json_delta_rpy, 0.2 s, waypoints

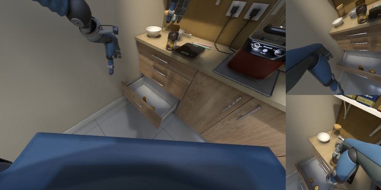R 842 -119 946, -8 24 -97, 94 -29 -15, 93, tips 26 16 198, 37 134 200, 7 134 200, -22 135 194. L 645 222 749, 0 0 -100, -100 0 0, 154, tips 27 17 196, 37 -167 198, 7 -168 200, -22 -169 194. Camera 96 6 1096, 63 4 -77, 6 -100 0

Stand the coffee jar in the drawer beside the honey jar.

{"right": {"position": {"x": 55.2, "y": -33.6, "z": -2.9}, "rotation": {"roll": 0.1, "pitch": -0.9, "yaw": -6.5}, "grip": 0.61, "thumb": {"thumb_x": 0.1, "thumb_y": -0.2, "thumb_z": 0.0}, "index": {"index_x": 0.0, "index_y": 0.2, "index_z": 0.0}, "middle": {"middle_x": 0.0, "middle_y": 0.2, "middle_z": 0.0}, "ring": {"ring_x": 0.0, "ring_y": 0.2, "ring_z": 0.0}}, "left": {"position": {"x": -0.4, "y": -0.1, "z": 0.0}, "rotation": {"roll": 0.0, "pitch": 0.1, "yaw": 0.0}}}
